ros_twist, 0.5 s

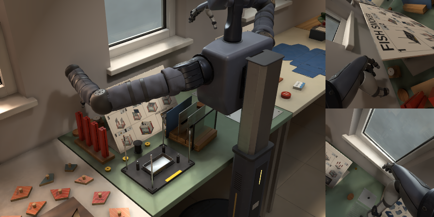R 383 -181 465, 0 0 -100, 99 14 1, 96, tips 15 -26 114, 21 121 115, 4 121 116, -13 121 112, -29 118 92. L 565 386 170, 22 12 -97, -15 98 9, 45, tips 15 -5 125, 15 -88 126, 6 -43 75, -10 -40 66, -22 -39 60. Base. Camera -811 1096 1062, 65 -55 -53, -65 -76 -1

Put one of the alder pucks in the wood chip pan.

right_twist: {linear: {x: 0.000, y: 0.000, z: 0.000}, angular: {x: 0.00, y: 0.00, z: 0.00}}
right_gripper: {position: 0.096}
right_thumb: {thumb_x: 0.000, thumb_y: 0.000, thumb_z: 0.000}
right_index: {index_x: 0.000, index_y: 0.000, index_z: 0.000}
right_middle: {middle_x: 0.000, middle_y: 0.000, middle_z: 0.000}
right_ring: {ring_x: 0.000, ring_y: 0.000, ring_z: 0.000}
right_little: {little_x: 0.000, little_y: 0.000, little_z: 0.000}
left_twist: {linear: {x: 0.048, y: 0.099, z: -0.177}, angular: {x: 0.02, y: -0.14, z: -0.52}}
left_gripper: {position: 0.045}
left_thumb: {thumb_x: 0.000, thumb_y: 0.000, thumb_z: 0.000}
left_index: {index_x: 0.000, index_y: 0.000, index_z: 0.000}
left_middle: {middle_x: 0.000, middle_y: 0.000, middle_z: 0.000}
left_ring: {ring_x: 0.000, ring_y: 0.000, ring_z: 0.000}
left_little: {little_x: 0.000, little_y: 0.000, little_z: 0.000}
cmd_vel: {linear: {x: 0.000, y: 0.000}, angular: {z: 0.000}}
